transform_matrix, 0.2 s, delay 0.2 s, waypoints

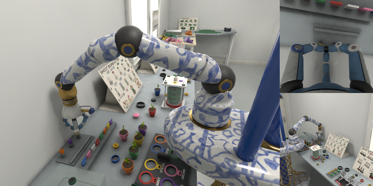R 602 210 81, 0 1 -100, 19 98 1, 13, tips 0 -15 132, 12 7 132, -12 7 132. Base. Camera 60 607 602, 40 -78 -48, -89 -45 -2
matrix: -0.983 0.186 0.001 0.602 0.186 0.982 0.009 0.210 0.001 0.009 -1.000 0.081; gripper: 0.013; thumb: 0.000 -0.015 0.132; index: 0.012 0.007 0.132; middle: -0.012 0.007 0.132
base: 0.000 0.000 0.000

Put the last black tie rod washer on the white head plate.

matrix: -0.867 0.499 -0.006 0.550 0.499 0.867 0.003 0.126 0.007 -0.001 -1.000 0.128; gripper: 0.000; thumb: 0.000 -0.012 0.130; index: 0.006 0.003 0.128; middle: -0.006 0.003 0.128
